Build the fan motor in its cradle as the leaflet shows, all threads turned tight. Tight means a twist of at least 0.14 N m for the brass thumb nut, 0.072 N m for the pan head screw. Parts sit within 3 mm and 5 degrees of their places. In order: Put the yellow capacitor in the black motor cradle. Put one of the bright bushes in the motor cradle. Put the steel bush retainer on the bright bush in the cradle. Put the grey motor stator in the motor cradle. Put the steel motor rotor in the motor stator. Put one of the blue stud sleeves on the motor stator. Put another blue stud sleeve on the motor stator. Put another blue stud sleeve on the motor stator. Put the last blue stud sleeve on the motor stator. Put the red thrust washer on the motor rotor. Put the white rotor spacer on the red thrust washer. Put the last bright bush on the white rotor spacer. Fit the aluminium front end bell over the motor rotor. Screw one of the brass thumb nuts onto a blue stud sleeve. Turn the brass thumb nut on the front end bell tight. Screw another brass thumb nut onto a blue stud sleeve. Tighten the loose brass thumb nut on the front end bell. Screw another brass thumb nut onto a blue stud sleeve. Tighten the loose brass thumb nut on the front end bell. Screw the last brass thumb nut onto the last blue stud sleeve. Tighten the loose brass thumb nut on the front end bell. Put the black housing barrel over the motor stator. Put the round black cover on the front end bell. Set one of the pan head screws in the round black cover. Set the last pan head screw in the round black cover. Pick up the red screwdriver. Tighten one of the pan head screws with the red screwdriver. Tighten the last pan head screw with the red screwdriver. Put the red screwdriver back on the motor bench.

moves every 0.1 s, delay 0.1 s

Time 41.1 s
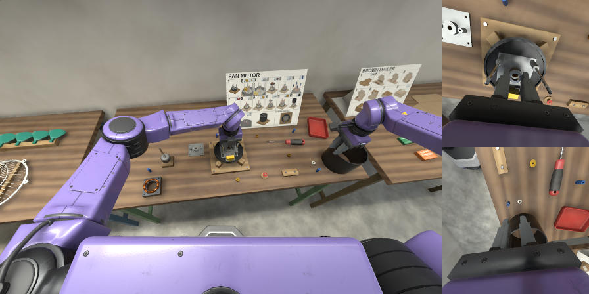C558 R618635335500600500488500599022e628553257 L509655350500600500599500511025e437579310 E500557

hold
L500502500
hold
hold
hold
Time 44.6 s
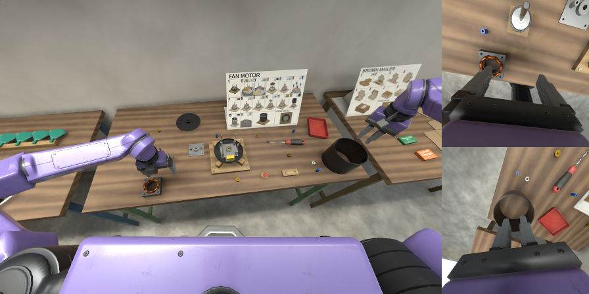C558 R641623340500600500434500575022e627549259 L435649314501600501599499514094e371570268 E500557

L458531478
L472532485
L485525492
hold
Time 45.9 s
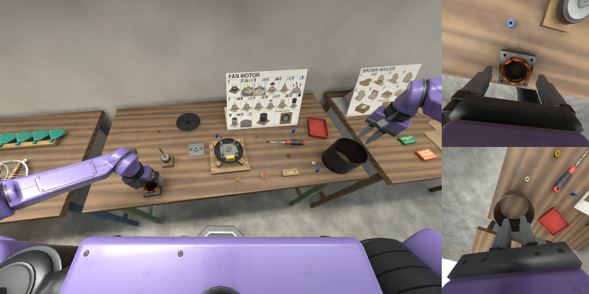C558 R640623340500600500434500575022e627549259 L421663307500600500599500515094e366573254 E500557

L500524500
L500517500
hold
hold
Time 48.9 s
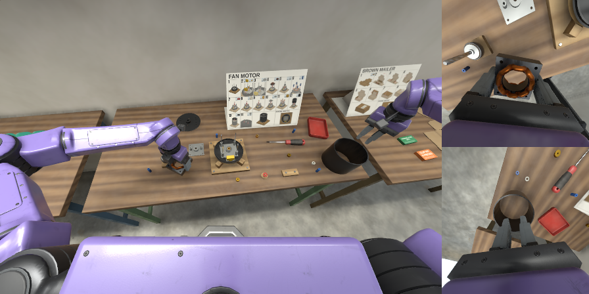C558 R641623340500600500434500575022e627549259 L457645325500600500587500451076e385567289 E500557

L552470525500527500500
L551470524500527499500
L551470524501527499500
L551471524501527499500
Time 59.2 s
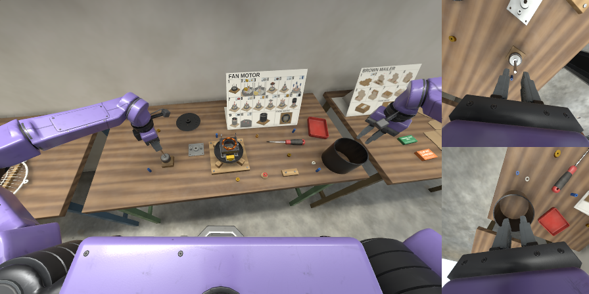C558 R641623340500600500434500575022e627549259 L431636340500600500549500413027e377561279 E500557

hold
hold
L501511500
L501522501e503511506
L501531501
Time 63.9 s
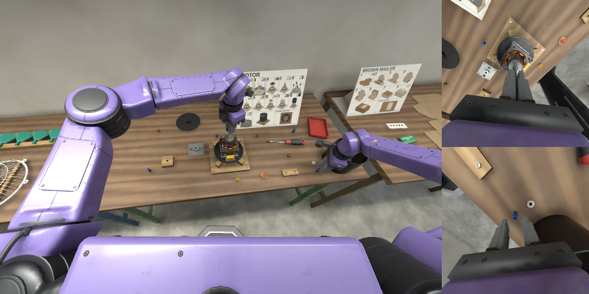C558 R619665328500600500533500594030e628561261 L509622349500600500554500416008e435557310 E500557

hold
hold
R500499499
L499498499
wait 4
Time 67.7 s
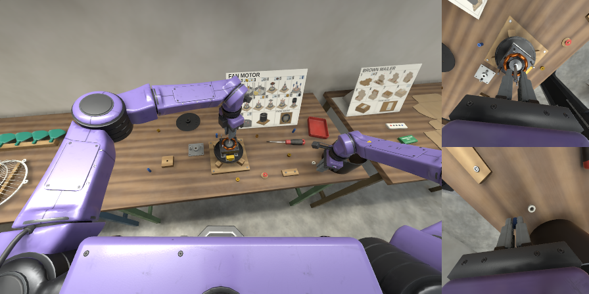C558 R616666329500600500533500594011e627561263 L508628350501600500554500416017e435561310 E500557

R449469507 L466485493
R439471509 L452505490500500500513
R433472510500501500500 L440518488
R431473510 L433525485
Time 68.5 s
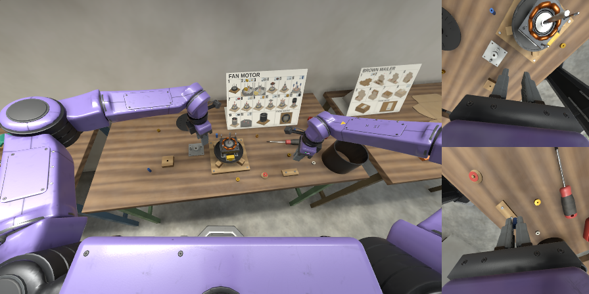C558 R581649334501600500535500594011e621550274 L477631343501600501554500416030e407559304 E500557

R431473509 L429529484e447513465
R431472510 L428530483
R431473509 L428530483
R431473509500501501500 L428530483
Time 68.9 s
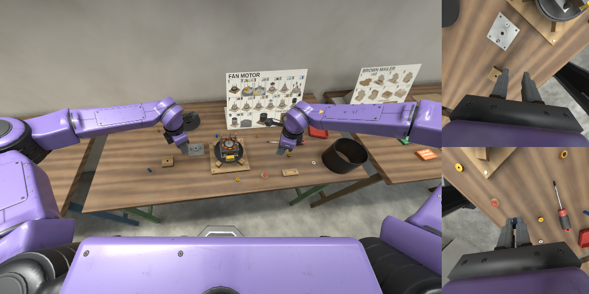C558 R560641337501600500535500594011e611545283 L455641338501600500554500416030e390563294 E500557

R431473509 L429529484
R430473509 L429529484
R431473510500501500500 L429529484
R434474509 L431529484
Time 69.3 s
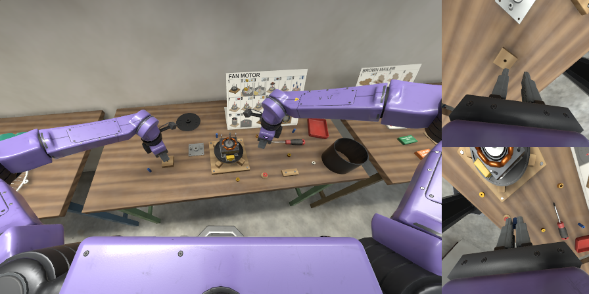C558 R539632340501600500536500593011e599541292 L434650334501600500554500416030e378566280 E500557

R439478508 L435529485
R451488506 L447531487
R465502504 L463533491
R479510503 L479530494
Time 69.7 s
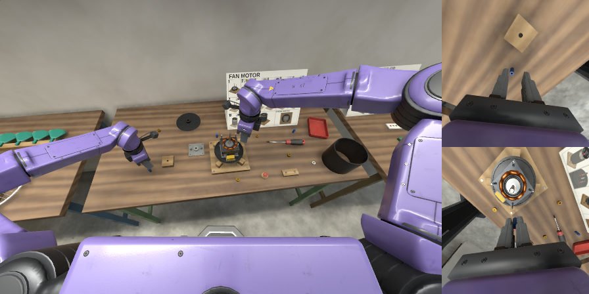C558 R522626343501600500537500593011e586539299 L415659329501600500554500416030e371569268 E500557

R490511501 L490520498
hold
hold
hold
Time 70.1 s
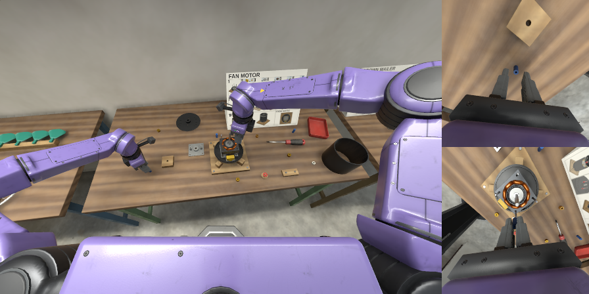C558 R517629343501600500537500593011e581540301 L411665328500600500554500416030e370570266 E500557

hold
hold
hold
hold
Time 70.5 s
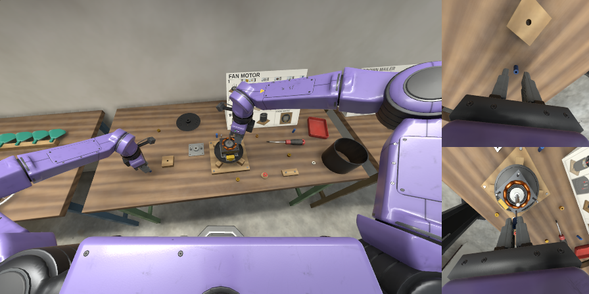C558 R517629343501600500537500593011e581541301 L411665328500600500554500416030e370571266 E500557

hold
R501500501 L501500500
hold
R501501501 L501500501
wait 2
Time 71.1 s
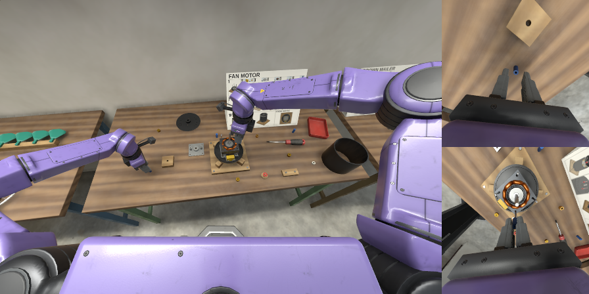C558 R518629343501600500537500593011e581541301 L411665329500600500554500416030e370571267 E500557

hold
R500501500500501501500 L501505500
R500503501 L502511499
R500505501 L502516499
R500506501 L502517500
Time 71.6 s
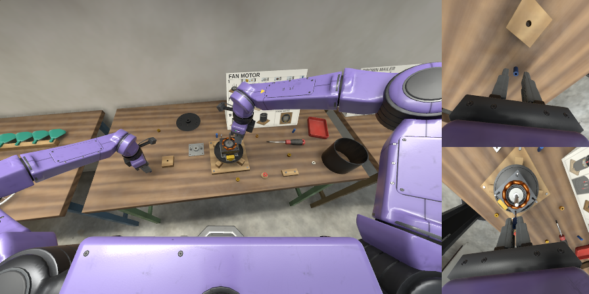C558 R518630343500600500537500593011e582541301 L411667329500600500554500416030e371571268 E500557

R500506500500501500500 L501515500
R500506500 L500511500
R500506500 L500507499
R500506500 L500503500
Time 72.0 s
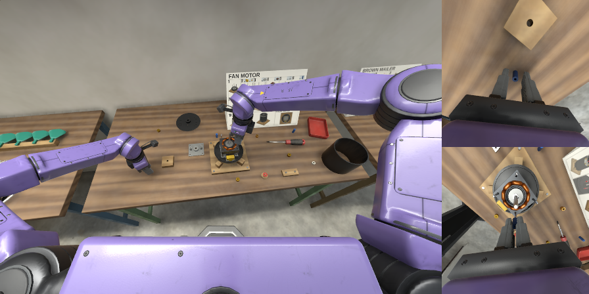C558 R517632344500600500538500592011e581542302 L411672329500600500554500416030e372572269 E500557

hold
hold
R500501500
hold
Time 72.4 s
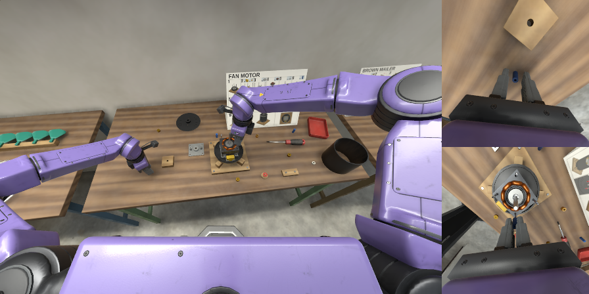C558 R517633344500600500538500592011e581543302 L411672329500600500554500416030e372572270 E500557

hold
R500503500
R500505500
R500507500
R500507500
hold
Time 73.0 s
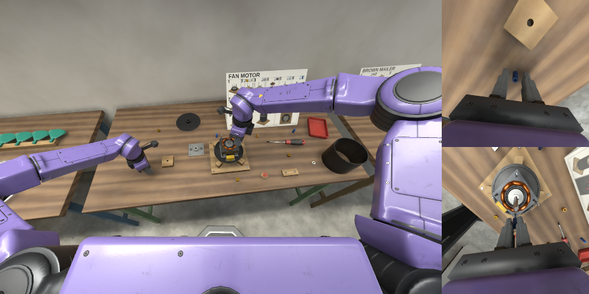C558 R517634344500600500538500592011e581543303 L411672329500600500554500416030e372572270 E500557

hold
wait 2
R499503499
R499501498
hold
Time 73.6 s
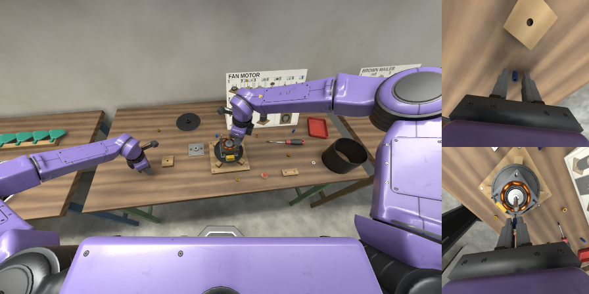C558 R517634344500600500538500592011e581544303 L411672329500600500554500416030e372572270 E500557

R500501498
R501501498 L500500500
R502501499
R502501500
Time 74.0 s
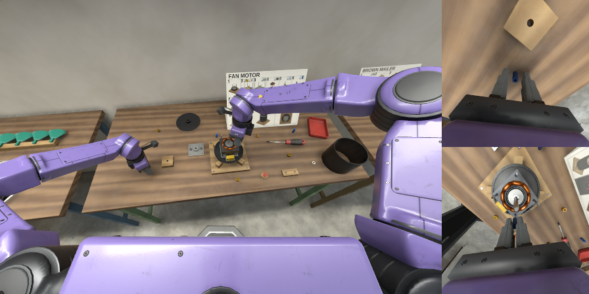C558 R517634343500600500538500592011e581543302 L411672329500600500554500416030e372572270 E500557

R501500502
R499500502
hold
R497500500
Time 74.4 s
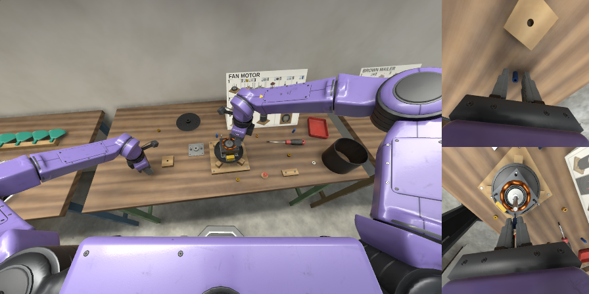C558 R518635344500600500538500592011e581544303 L412672329500600500554500416030e372572270 E500557

hold
R498500499
R498500498
R499500499
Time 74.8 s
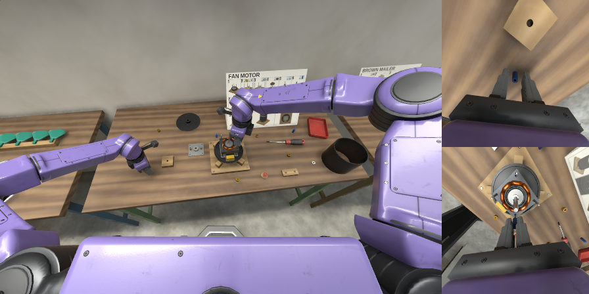C558 R517635344500600500538500592011e580544303 L411672329500600500554500416030e371572270 E500557

R500501500
R500502500
R500503500
hold
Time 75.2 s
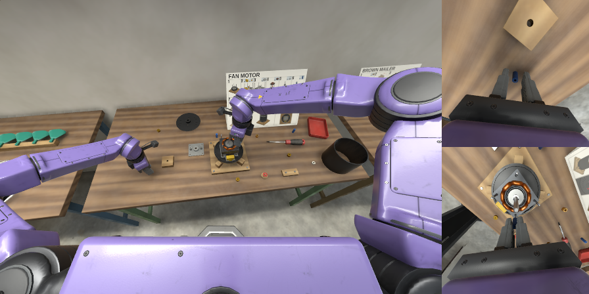C558 R517635344500600500538500592011e581544303 L411672329500600500554500416030e372572270 E500557

hold
hold
hold
R500507500
R500513500
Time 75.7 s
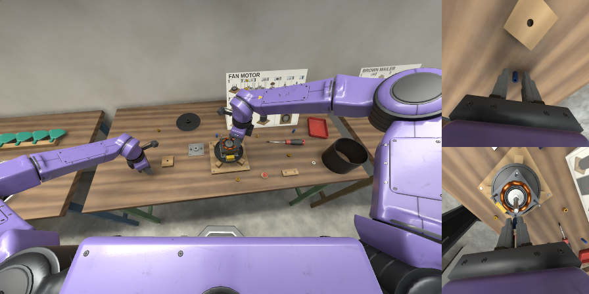C558 R517635344500600500538500592010e581544303 L411672329500600500554500416030e372572270 E500557

R500519500e496505503
R500519500e496507504
R500515499 Le500504499
R500510499
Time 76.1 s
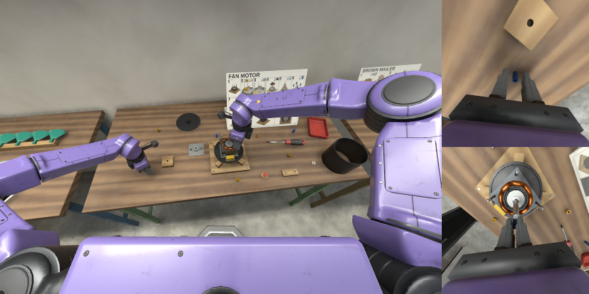C558 R517641344500600500538500592010e580546304 L411672329500600500554500416030e372572270 E500557

hold
hold
hold
hold
R500501500500500500510 L500500500500500500470
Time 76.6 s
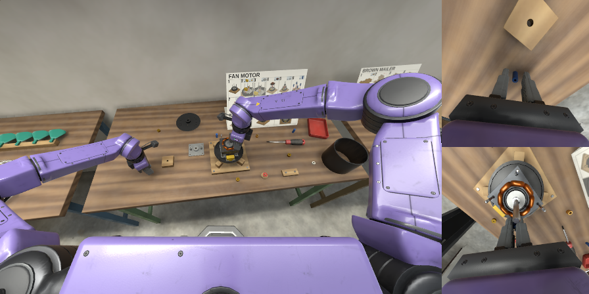C558 R517642344500600500538500592010e580547304 L412672329500600500554500416030e371573269 E500557

R500501500500500500507
hold
hold
R500492500 L501493500
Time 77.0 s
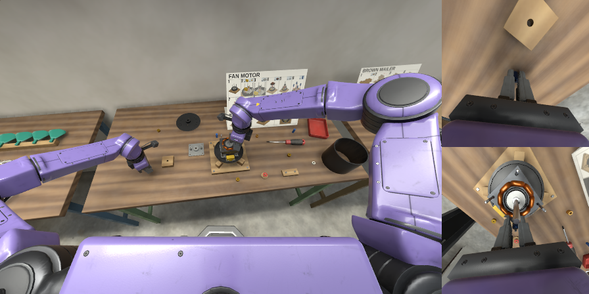C558 R517643343500600500538500592017e580547304 L412672329500600500554500416011e371573269 E500557

R500479500 L504480499
R504466501 L512468498
R510457502 L526460495
R523456505 L540458492
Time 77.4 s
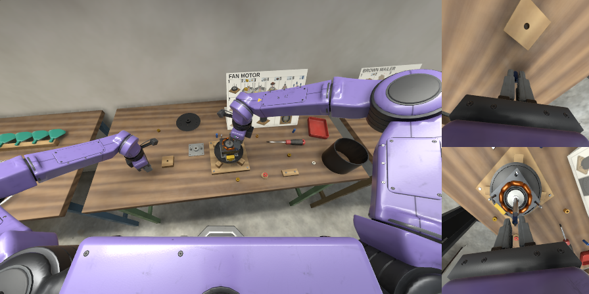C558 R518636344500600500538500592017e581545303 L413666328500600500554500416011e371572268 E500557

R537460509 L552459490
R551465512 L560460489
R560468514 L563460489
R564469515 L565460488
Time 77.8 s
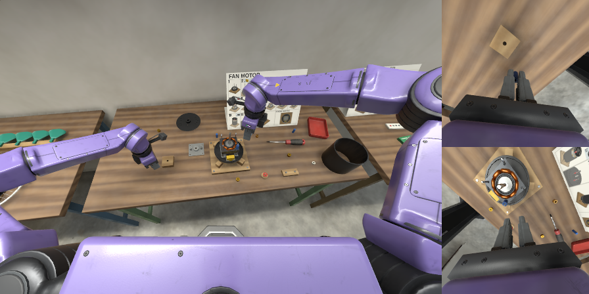C558 R529624346500600500538500592017e588539298 L428654326500600500554500416011e372568270 E500557

R566469515 L565460487
R566468515 L565461487
R567468515 L564461488e527487535
R567468515 L565461488
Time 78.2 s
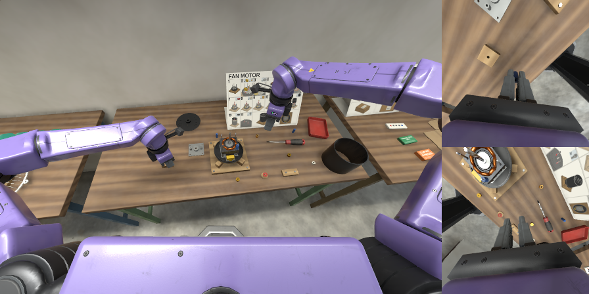C558 R548615351499600500538500592017e599536290 L448642322500600500554500416011e378564280 E500557

R567469515 L565461488
R562471514 L565460488
R553475512 L565460488500500500500
R539482509 L560463488
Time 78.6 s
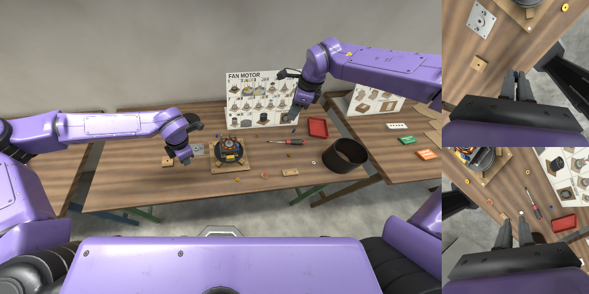C558 R568605355499600500538500592017e606535283 L468629319500600500554500416011e388559291 E500557

R523489506 L551469490
R511495503 L537477492
L522486495
hold
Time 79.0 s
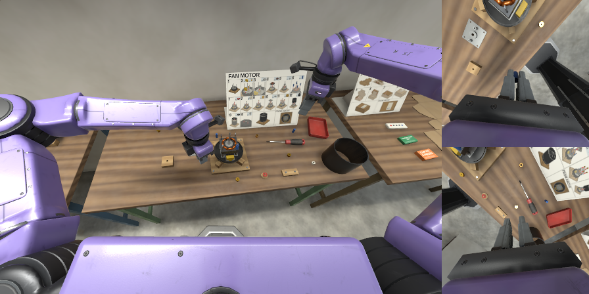C558 R576602357499600500538500592017e608535281 L483620316499600500554501416011e400554299 E500557

hold
hold
hold
hold
B504500496
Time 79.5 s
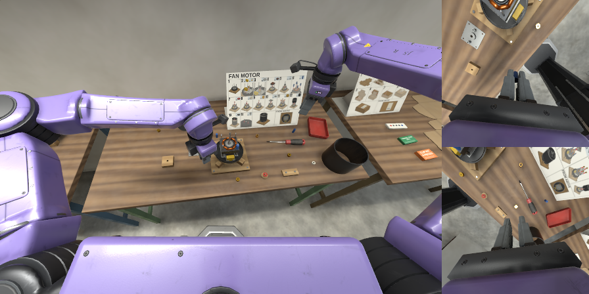C558 R576601357500600500538500592017e608535281 L485619315500600500554500416011e403553300 E500557

B517500486
B533499473
R502503504 L501502505 B546498463
R503505507 B550498460
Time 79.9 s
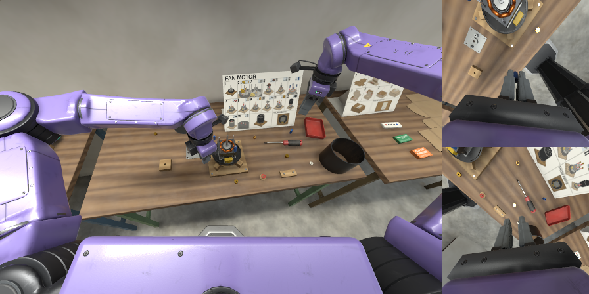C557 R576600358500600501538499592017e609535283 L485618316500600501554501416011e403553303 E500557

B547499465
B534499474
B517500486
R497495492
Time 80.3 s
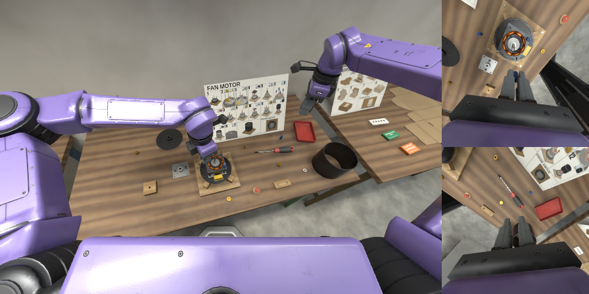C558 R576603356500600499538501592017e607534277 L485620314500600499554499416011e402553297 E500557

hold
hold
hold
hold
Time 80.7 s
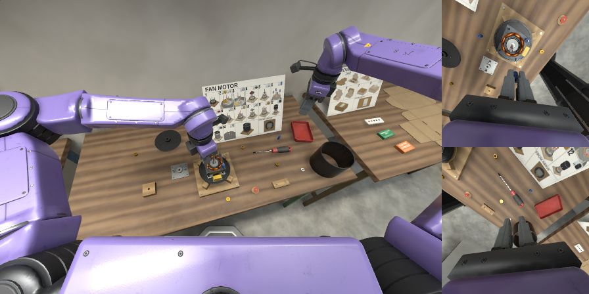C557 R576601358500600501538499592017e608535283 L485619316500600501554501416011e403553303 E500557

hold
hold
R499497496
hold
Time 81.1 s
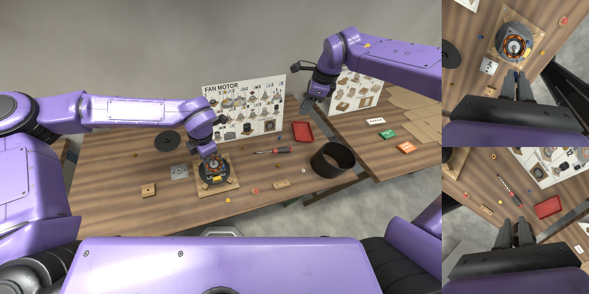C558 R576602357500600500538500592017e608535280 L485619315500600500554500416011e403553300 E500557

hold
hold
hold
hold
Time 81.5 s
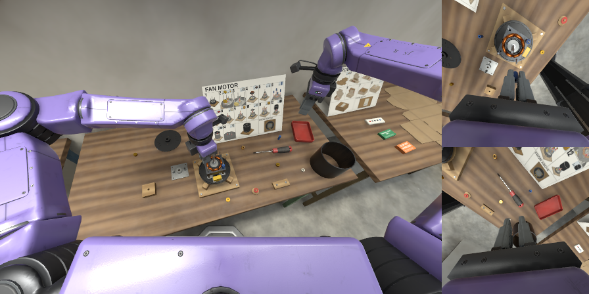C558 R576601357500600500538500592017e608535280 L485619315500600500554500416011e403553300 E500557

R500511502500501500512 L501510498
R501525507500503500500 L502520497500499500500
R502543514500505500500 L502529498
R504556519500506500500 L502529500
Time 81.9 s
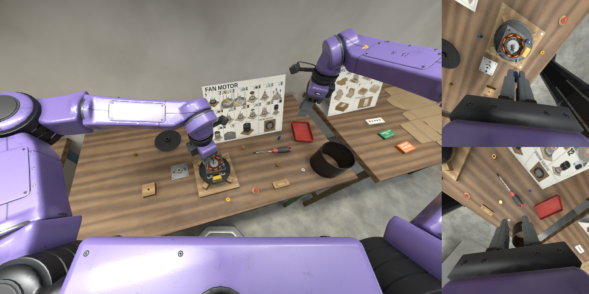C558 R576604358500600500539500592029e608536282 L485621315500600500555500416011e403554301 E500557

R504564521500507500500 L501521500
R504566521500507500500
R503567520501508500500 L500505499
R503568521501508500500
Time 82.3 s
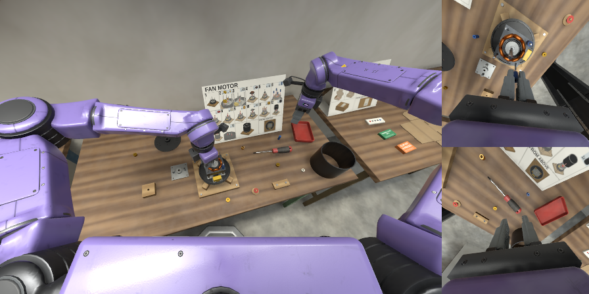C558 R577621364500600499545501589029e605543288 L485628315500600500555500417011e404557302 E500557

R504568521501508500500
R504569522501507500500 L500500500
R504569521501507500500
R503567521501507500500
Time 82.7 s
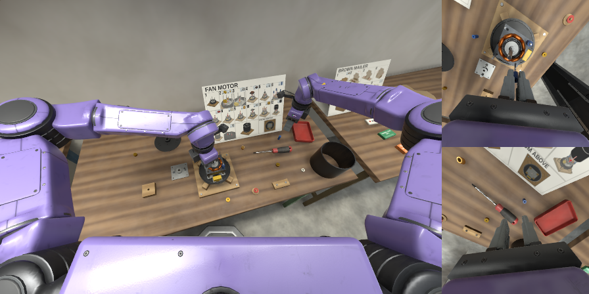C558 R578642371500600500552501585029e600555297 L485629315500600500555500417011e404558302 E500557

R503558518501507500500
R503547514
R502530509501504500500
R501516505
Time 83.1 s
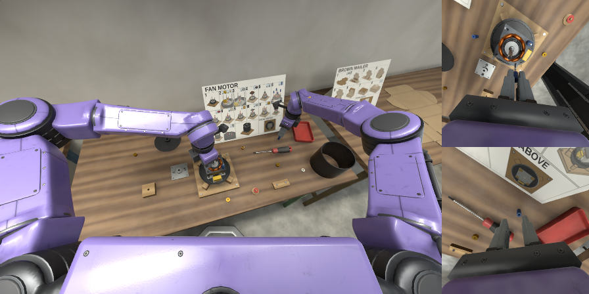C558 R579660376500600500558501581029e593569302 L485629315500600500555500417011e404558302 E500557

hold
hold
hold
R500500500
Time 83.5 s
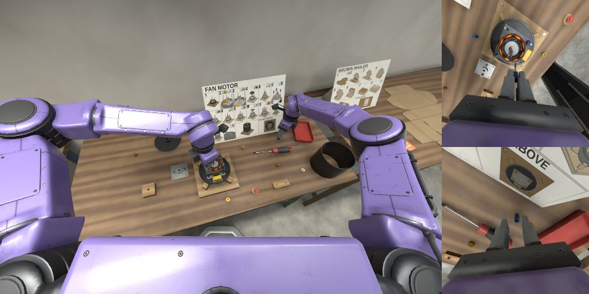C558 R579665378500600500560500580029e591572303 L485629315500600500555500417011e404558302 E500557

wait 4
L499500500
R499499501
hold
hold
R500500500 L500500499
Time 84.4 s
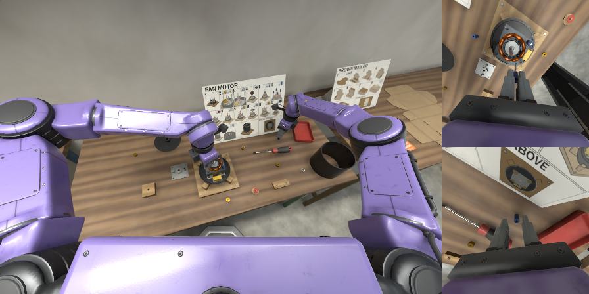C558 R579664378500600500560500580029e591572303 L485629315500600500555500417011e404558302 E500557

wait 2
R502505499499500499500 L501502500500499499500
R504510499 L502505501
R504516499 L502507501
R503519500 L501508501
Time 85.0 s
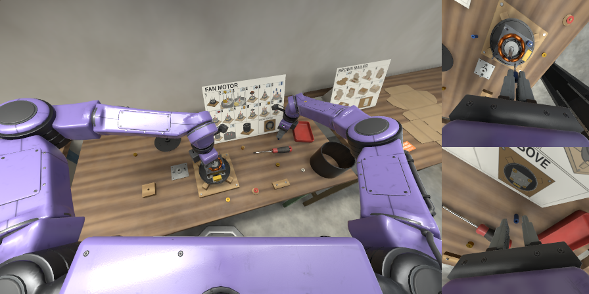C558 R580666378500600500560500580029e590573304 L486630315500600500556500417011e404558302 E500557

R501518500 L501507501
R501514500 L500506500
L500506500
L500506500
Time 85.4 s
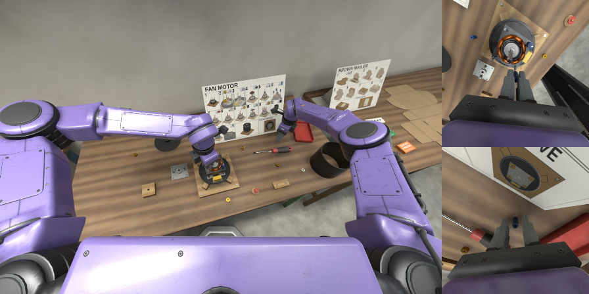C558 R581671378500600499560500580029e588577304 L486632315501600500556500417011e404559302 E500557

hold
hold
hold
hold
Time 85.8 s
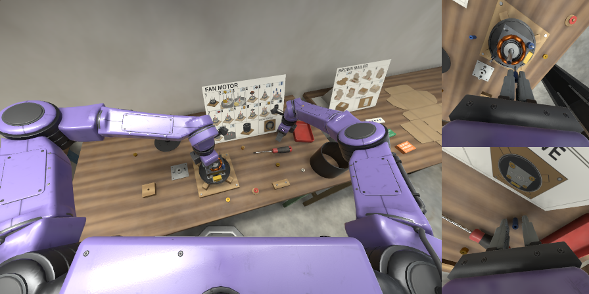C558 R581672378500600500560500580029e588578304 L486633315501600500556500417011e404560302 E500557

hold
L500503499
L500505499
L500507499
L500507500
hold
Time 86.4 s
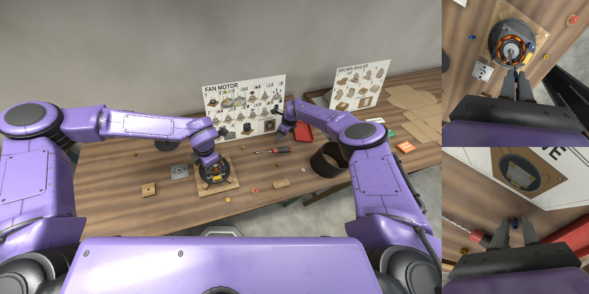C558 R581672378500600500560500580029e588578304 L486634315501600500556500417011e405561303 E500557

hold
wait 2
L500503499
L500502498
L501501498
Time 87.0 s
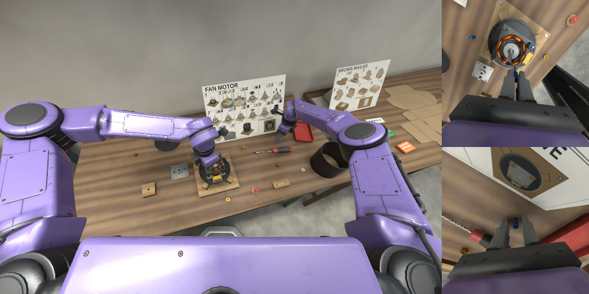C558 R581672378500600500560500580029e588578304 L486635315501600500556500417011e405561303 E500557

hold
L501501500
hold
L500501501
hold
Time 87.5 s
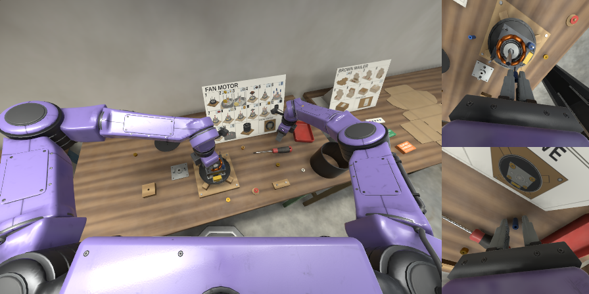C558 R581672378501600500560500580029e588578304 L486634315500600500556500417011e405561303 E500557

L499501501
L498501500
L498501499
L498501498
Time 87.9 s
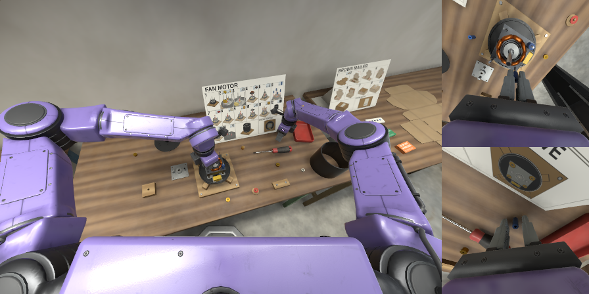C558 R581672378500600500560500580029e588578304 L486635315501600500556500417011e404561303 E500557

L500500498
L501500497
L501501498
L501502499
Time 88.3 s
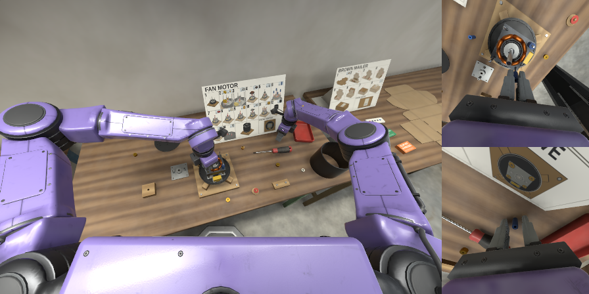C558 R581672378500600500560500580029e588578304 L486635315501600500556500417011e404561302 E500557

hold
L500503499
hold
L500501499
